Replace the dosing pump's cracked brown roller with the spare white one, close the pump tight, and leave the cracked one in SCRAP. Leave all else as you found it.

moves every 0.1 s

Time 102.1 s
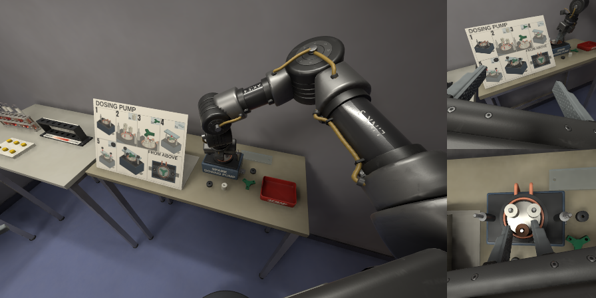C544 R500630370503589546600500493032e549537339 L367599295558515580573534441110e348544193 E486544

hold
hold
R500500500500500500481
hold
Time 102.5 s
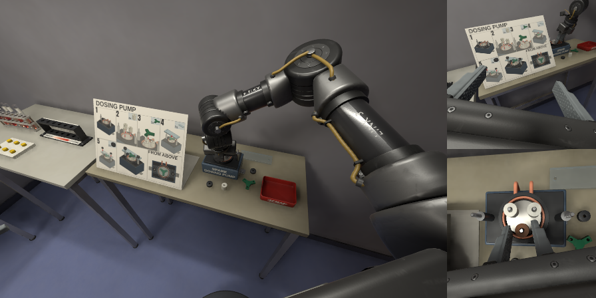C544 R500632370503589546600500493032e549538339 L367599295558515580573534441110e348544193 E486544

hold
hold
hold
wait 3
R500492500
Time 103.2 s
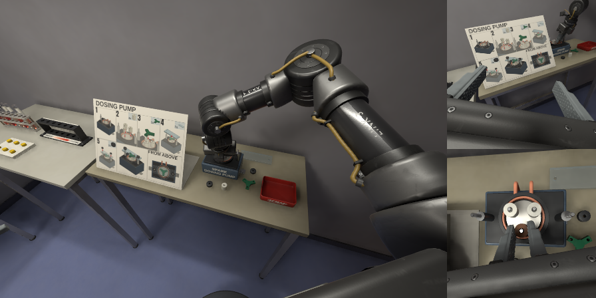C544 R500632370503589546600500493020e549538339 L367599295558515580573534441110e348544193 E486544

R500485500
R500480500
R500479500
R501476499500497500500
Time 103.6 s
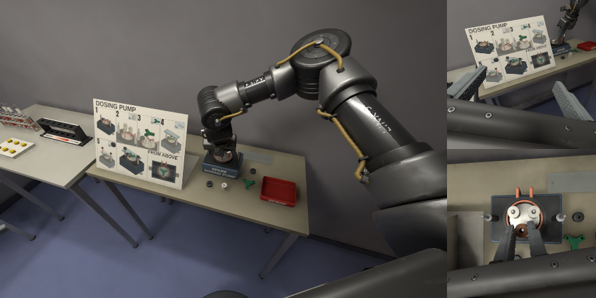C544 R500626370503589546600500493020e550533338 L367599295558515580573534441110e348544193 E486544

R504474498500494500500
R512477494500490500500
R522484490500487500500e537484498
R533498484500484500500e547492499
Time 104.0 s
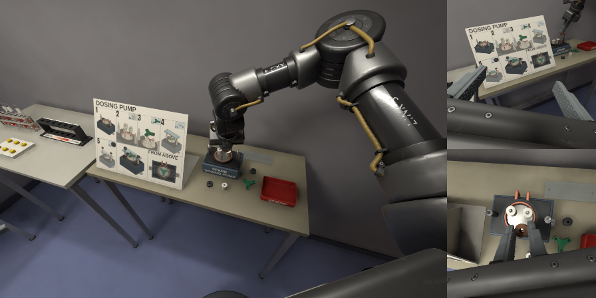C544 R504617368498588547600500505020e559527337 L367599295558515580573533441110e348544193 E486544

R541511481500483500500e555503500
R546520478500482500500e563514500
R549523477499482500500e568518496
R551524475499482500500
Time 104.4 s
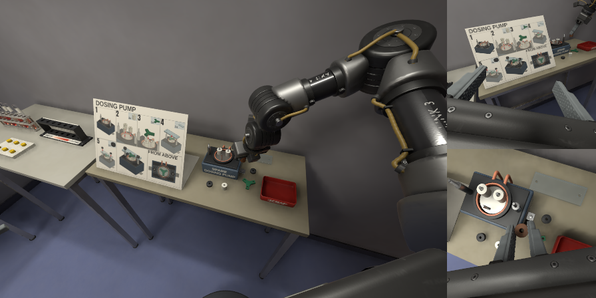C544 R521623360487588545596500528020e581530337 L367599295558515580573534441110e348544193 E486544

R551524474499482500500
R551524474500482500500
R550522475500483501500
R547521477500483500500
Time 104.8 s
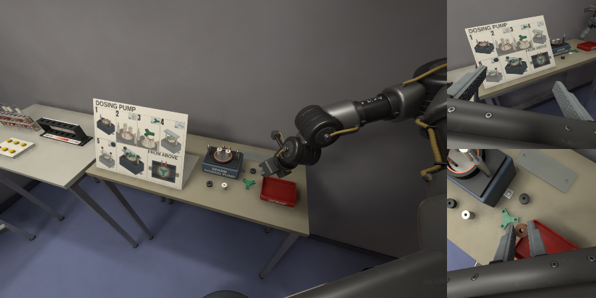C544 R540632351477589540586500550020e611541329 L367599295558515580573534441110e348544193 E486544

R541520480500484500500
R529520485500487500500
R517518491500491500500e525516480
R507512496
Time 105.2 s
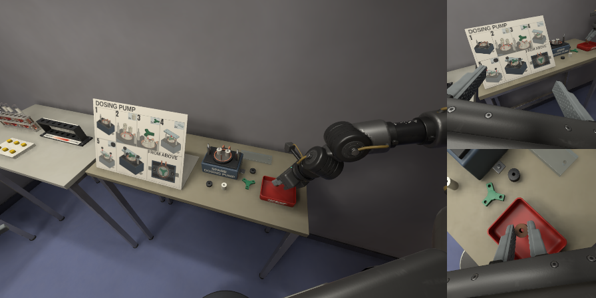C544 R552639345470588536576500565020e630551317 L367599295558515580573534441110e347544193 E486544

hold
hold
hold
hold
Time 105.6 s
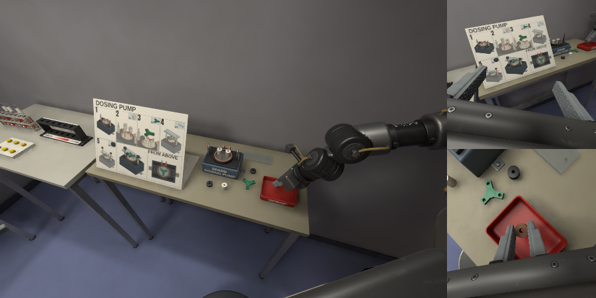C544 R553640344470589535576500566020e631551316 L367599295558515580573534441110e348544193 E486544

hold
R500511501
R500521501
R500524500
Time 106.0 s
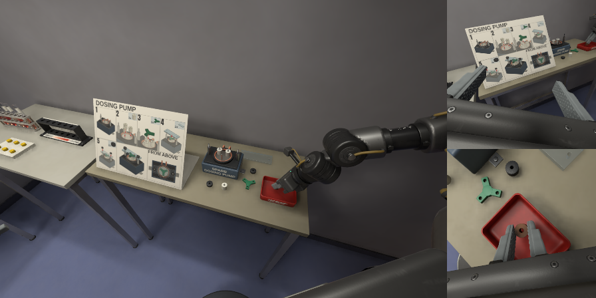C544 R553645345470589535576500566020e631554317 L367599295558515580573534441110e348544193 E486544

R500518500
R500511499
hold
hold
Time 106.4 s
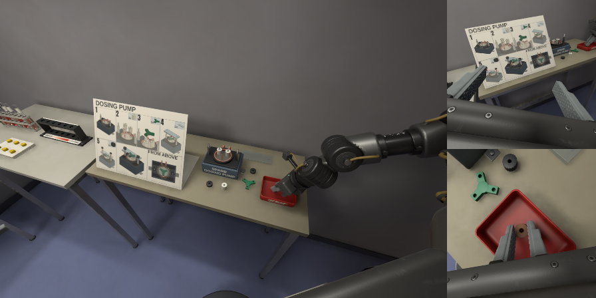C544 R553649345470588535576500566020e630557317 L367599295558515580573534441110e348544193 E486544

hold
hold
R500501500500500500512
hold
hold
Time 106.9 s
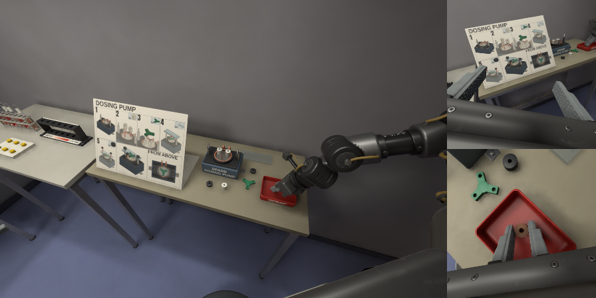C544 R553649344470588535575500566030e630557317 L367599295558515580573534441110e348544193 E486544

hold
hold
hold
R500494500
R500483500
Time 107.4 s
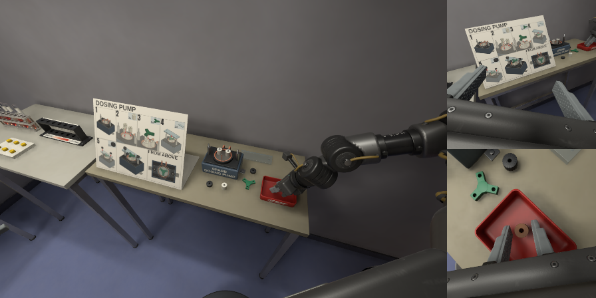C544 R553649344470589535576500566032e630557317 L367599295558515580573534441110e348544193 E486544

R497470501
R491458501500501501500
R478460501500502501500
R461472502501502501500
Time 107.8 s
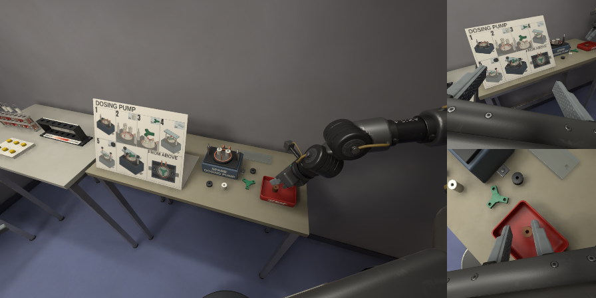C544 R549635345469588536576501565032e628549318 L367599295558515580573534441110e348544193 E486544

R448489504501502500500
R441503505501502500500
R440510504501503500500e425496540
R441513503501502501500e425500533
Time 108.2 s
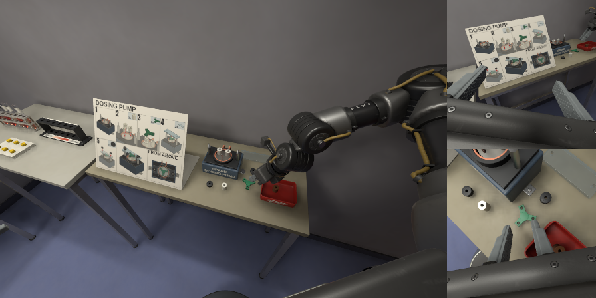C544 R532634346470588538578500563032e604545333 L367599295558515580573534441110e348544193 E486544

R443512503501502501500
R443512503501502501500
R451513502
R466516501501501501500
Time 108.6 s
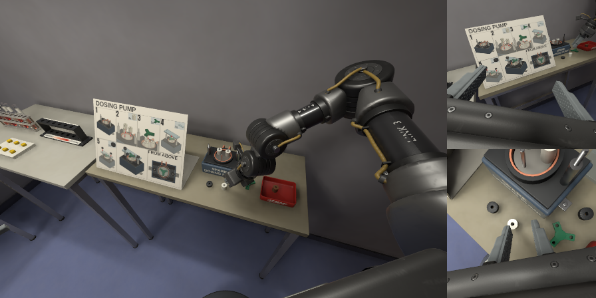C544 R507639347470587540580500560032e578548341 L367599295558515580573534441110e348544193 E486544

R481514501
hold
hold
hold
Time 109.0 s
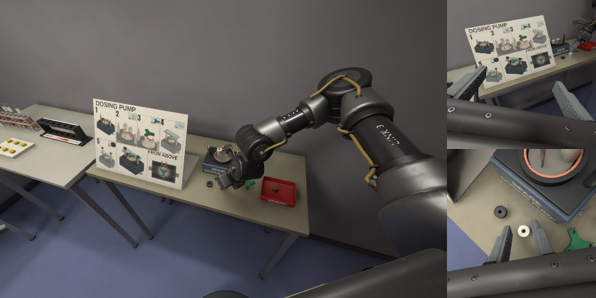C544 R502643347470586540580500560032e572551342 L367599295558515580573534441110e348544193 E486544

hold
R500508500
R500516500
R501520499
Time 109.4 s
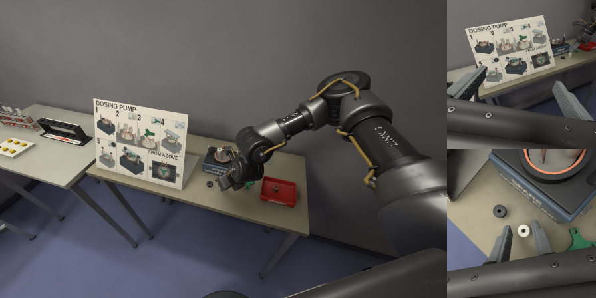C544 R502646347470586540580500560032e573554342 L367599295558515580573534441110e348544193 E486544

R501516500
R501509500
R500504500
hold
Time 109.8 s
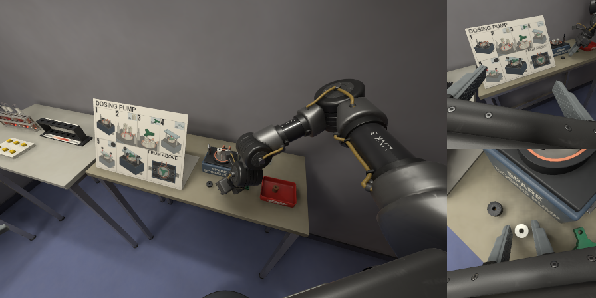C544 R502650347470586540580500560032e573558342 L367599295558515580573534441110e348544193 E486544

R500500499500500500481
hold
hold
hold
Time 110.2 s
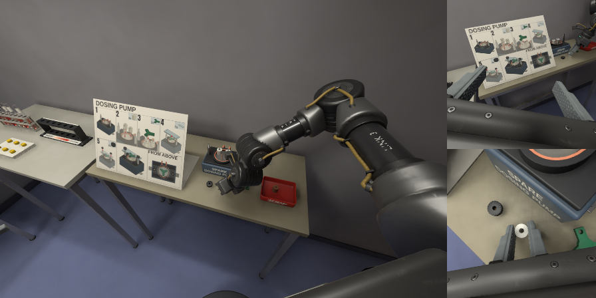C544 R502650347470586540580500560020e573558342 L367599295558515580573534441110e348544193 E486544

hold
R500500500500500500492
Re497496499
hold
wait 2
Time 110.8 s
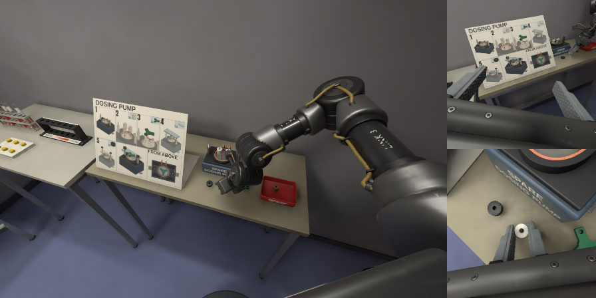C544 R502650347470586540580500560020e572556342 L367599295558515580573534441110e348544193 E486544

R501488501500504500500
R501476502500508500500
R500463505500513500500
R500459508500518499500
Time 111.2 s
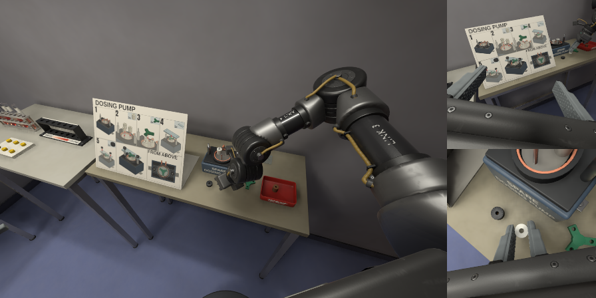C544 R502642348473586543585501552020e569549342 L367599295558515580573534441110e348544193 E486544

R499458514500521499500
R499461520500522499500
R498467527500522499500
R497473531500522500500e480476494
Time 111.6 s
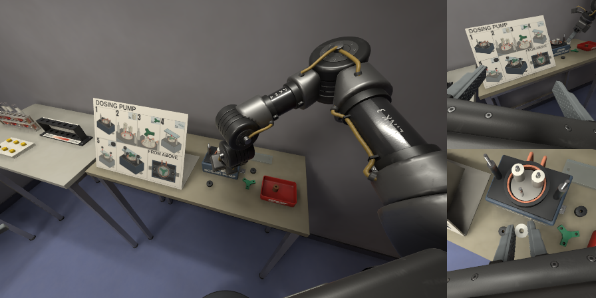C544 R502627355486586548596500527020e560535340 L367599295558515580573534441110e348544193 E486544

R496478536500521500500e478479493
R495483537501520500500e476479492
R496493530501517500500e476489494
R498501519501514500500
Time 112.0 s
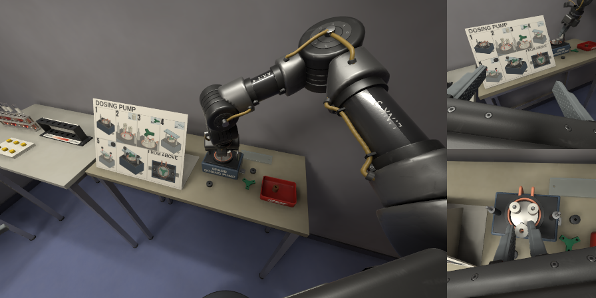C544 R500621368500586550600500500020e551529337 L367599295558515580573534441110e348544193 E486544

R500505508500508500500
hold
hold
hold
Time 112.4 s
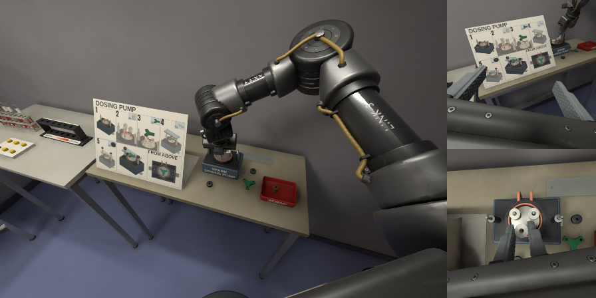C544 R500622370503586550600500493020e548530337 L367599295558515580573534441110e348544193 E486544

R500500500
R500502500
R500506501
R501509500
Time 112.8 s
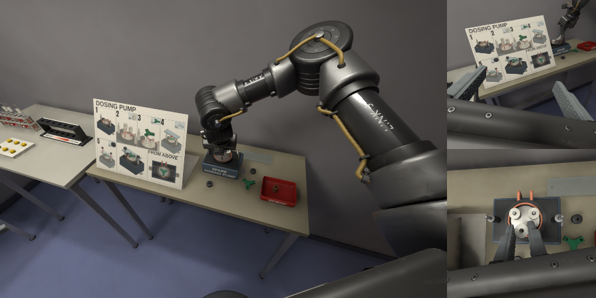C544 R500623370503586550600500493020e548531337 L367599295558515580573534441110e348544193 E486544

R501511500
R500513500
R500515500
R500516500
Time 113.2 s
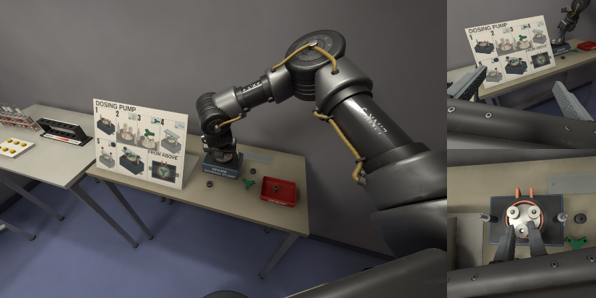C544 R500628370503586550600500493020e548535338 L367599295558515580573534441110e348544193 E486544

R500513500
R500509500
R500504500
hold
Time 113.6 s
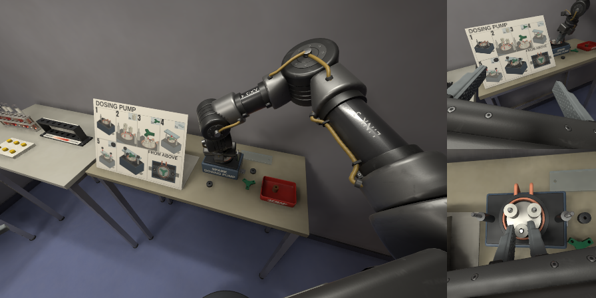C544 R500632370503586550600500493020e547537339 L367599295558515580573534441110e348544193 E486544

hold
hold
R500501499500500500511
hold
R500501500
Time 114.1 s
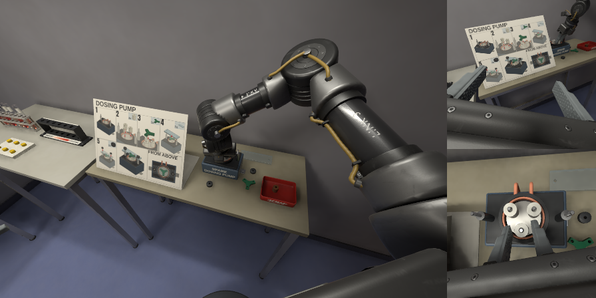C544 R500632370503586551600500493031e547538339 L367599295558515580573534441110e348544193 E486544

hold
R500494500
R501483500
R502470499500496500500
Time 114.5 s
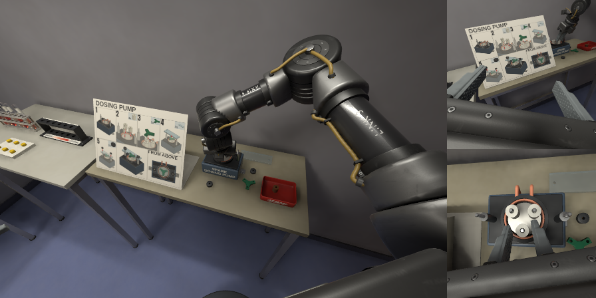C544 R500628370503586551600500493031e547536338 L367599295558515580573534441110e348544193 E486544

R505460497500490500500
R511460493500485500500
R519468490500482500500e543471494
R528482485499481500495e552482495
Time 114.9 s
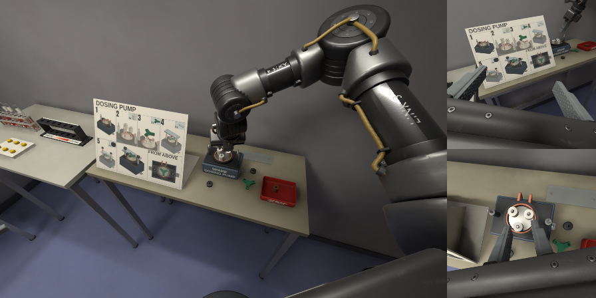C544 R504616368495586551599500510031e559525337 L367599295558515580573534441110e348544193 E486544

R537495481499480500500
R540508478499480500500
R539520479500480500500
R531531482500480500500
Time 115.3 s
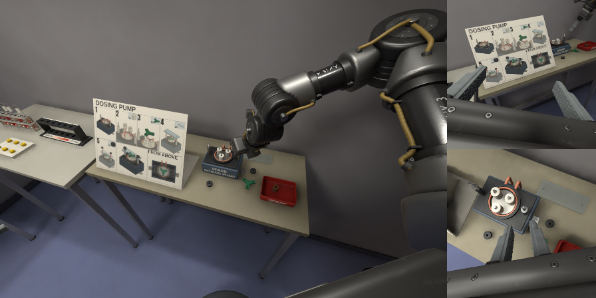C544 R519618359480586547592500539026e583526336 L367599295558515580573534441110e348544193 E486544

R522541486500480500500
R512548491499480500500e541547498
R505554495499480500500e531549498
R501550498500483500500
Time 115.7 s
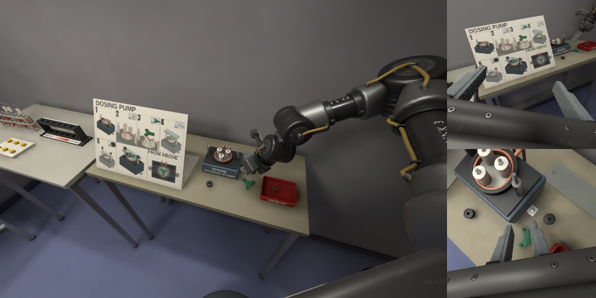C544 R524637356469587539578500562026e599543335 L367599295558515580573534441110e348544193 E486544

R500540499500487500500
R499525500501492501500
R499511500500496501500
hold
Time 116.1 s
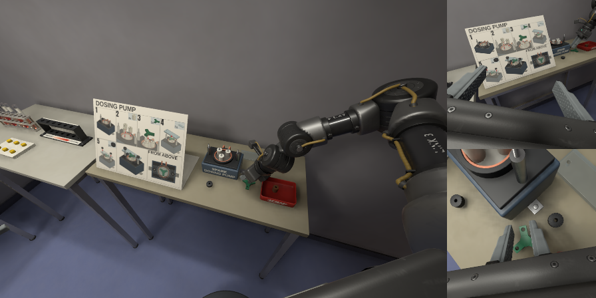C544 R524646356465586536572500569026e603554335 L367599295558515580573534441110e348544193 E486544

hold
hold
R500508500
R500516500500499500500
R500519500
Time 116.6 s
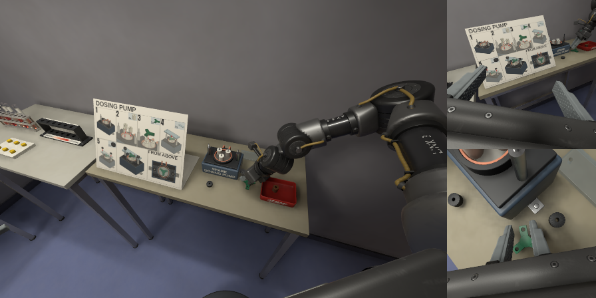C544 R524649356465586536572500570026e603556335 L367599295558515580573534441110e348544193 E486544

R500516500
R500509500
R500504499
hold
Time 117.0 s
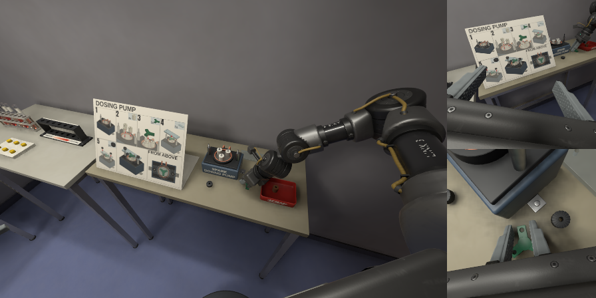C544 R524653356465586536571500570026e602559335 L367599295558515580573534441110e348544193 E486544

R500500500500500500481
hold
hold
hold
